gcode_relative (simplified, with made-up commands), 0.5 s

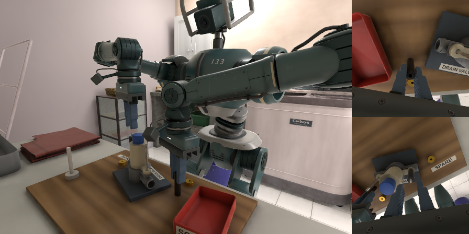R 412 -42 977, 1 1 -100, -22 -98 -1, 25. L 395 132 867, 0 0 -100, -22 -98 0, 15. Base. Camera 714 437 1125, -70 -68 -23, -70 72 0

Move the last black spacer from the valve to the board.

T1 G91 G1 X0.1 Y-0.8 Z-44.1
T2 G91 G1 X0.0 Y0.0 Z0.0 A0.0 B0.0 C0.0 S0.0
